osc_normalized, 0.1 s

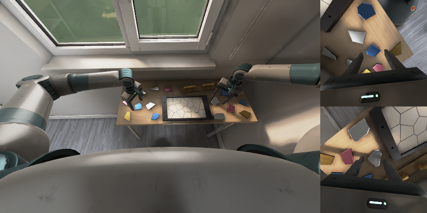R 515 -432 43, 0 0 -100, 64 77 0, 74. L 486 151 51, 0 0 -100, -84 55 0, 82. Base. Camera 120 -3 700, 47 -1 -88, -2 -100 0

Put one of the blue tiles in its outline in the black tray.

[0.000, 0.000, 0.000, 0.000, 0.000, 0.000, -0.16, 0.000, 0.001, -0.012, 0.000, 0.000, 0.000, -0.28, 0.000, 0.000, 0.000]
